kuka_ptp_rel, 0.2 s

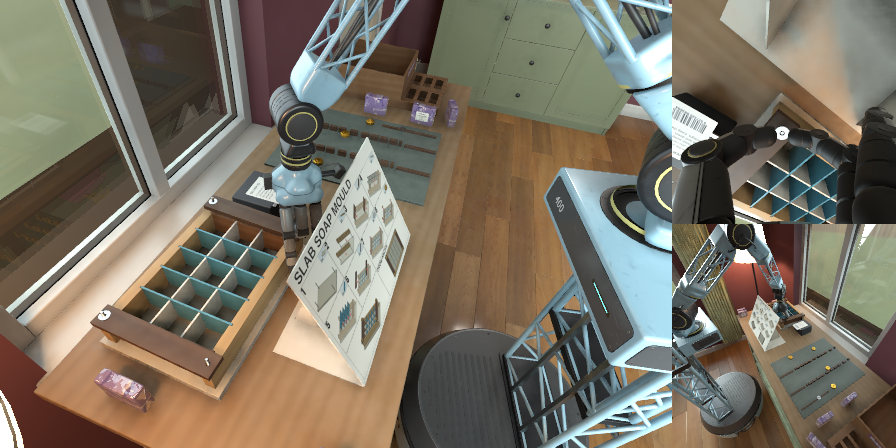R joints 31 45 30 111 -39 33 -87, 673 -78 109, 1 1 -100, -37 93 0, 12, tips 0 -21 158, 30 110 169, 0 15 160, -30 101 174. Torso joints 604. Base. Camera 549 500 726, 4 -70 -72, -99 -12 6

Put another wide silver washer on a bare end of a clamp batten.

PTP_REL {A1 -0.32, A2 0.47, A3 -0.36, A4 -0.16, A5 -0.28, A6 -0.33, A7 0.25}
GRIP(0.0)
